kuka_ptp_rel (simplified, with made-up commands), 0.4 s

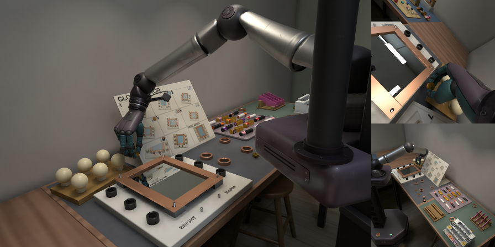R joints -21 69 39 64 1 59 -100, 418 451 92, 0 0 -100, -75 66 0, 15, tips 15 31 124, 24 61 126, 6 61 125, -10 42 56, -22 42 51. Torso joints 732. Base. Camera -398 469 436, 93 -22 -31, -25 -97 -6

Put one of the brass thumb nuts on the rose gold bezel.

PTP_REL {A1 0.07, A2 -0.05, A3 0.02, A4 0.10, A5 0.01, A6 -0.03, A7 -0.03}
GRIP(0.6)
SET_base({forward 3.6, left 23.3, turn_left 0.00})
